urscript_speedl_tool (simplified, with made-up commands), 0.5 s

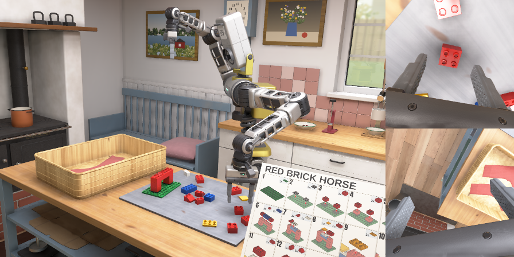R -104 82 1854, 0 100 0, 5 0 -100, 110. L 188 554 1180, 0 100 0, -100 0 1, 64. Base. Camera 618, 1 24 97, 100 -3 0

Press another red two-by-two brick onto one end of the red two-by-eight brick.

right: speedl(in_tool([0.000, 0.000, 0.000, 0.00, 0.00, 0.00]), a=5)
right: rq_move(0)
left: speedl(in_tool([0.000, 0.001, 0.072, 0.00, 0.00, 0.00]), a=5)
left: rq_move(106)
set_base([0.000, 0.000, 0.000])
